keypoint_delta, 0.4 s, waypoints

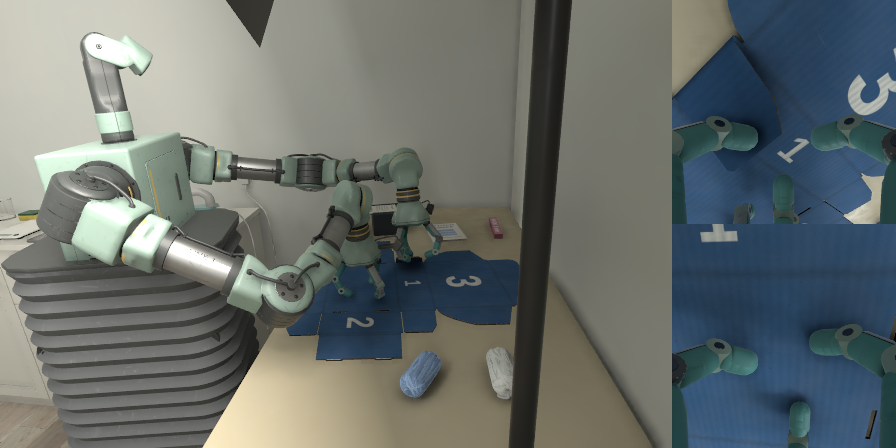R 31 481 906, 8 99 10, -57 13 -81, 58, tips 0 -31 132, 38 9 138, -26 31 136. L 166 445 989, 5 98 -20, 96 -10 -24, 46, tips 0 32 132, 27 -16 133, -26 -16 132. Base. Camera 1273, -3 32 95, 100 9 0

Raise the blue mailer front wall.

R416461512511492504537500511t500500500i490506495m498486497 L471451494503503513489495483t500500500i501499500m499500500 B500500500
